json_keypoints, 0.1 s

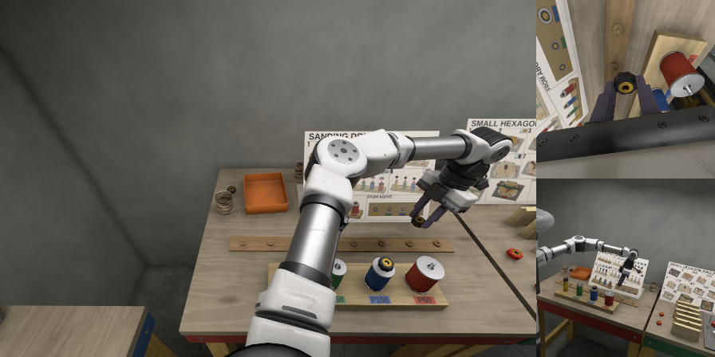R 652 -406 143, -11 26 -96, -93 -37 1, 29. Base. Head 0 41. Camera 253 2 633, 75 0 -66, 0 -100 0
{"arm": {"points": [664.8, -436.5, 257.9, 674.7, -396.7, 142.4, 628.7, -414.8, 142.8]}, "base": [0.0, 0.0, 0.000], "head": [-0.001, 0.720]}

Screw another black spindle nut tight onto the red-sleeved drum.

{"arm": {"points": [665.3, -437.9, 256.8, 661.5, -403.3, 141.6, 642.6, -410.7, 141.7]}, "base": [-7.9, 10.1, 0.000], "head": [-0.002, 0.720]}
